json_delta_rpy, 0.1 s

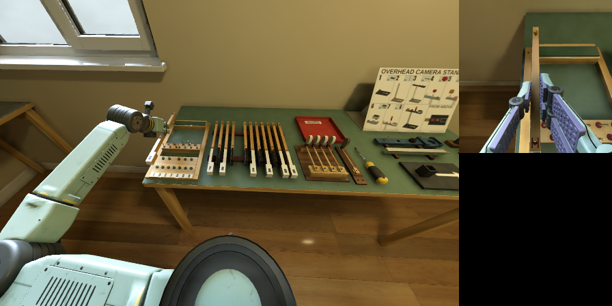R 800 281 89, 72 -5 -69, -7 -100 -1, 12. Camera 236 -2 517, 69 -1 -73, -2 -100 0

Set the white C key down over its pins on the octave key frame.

{"arm": {"position": {"x": -0.5, "y": -0.5, "z": -1.5}, "grip": 0.06}}
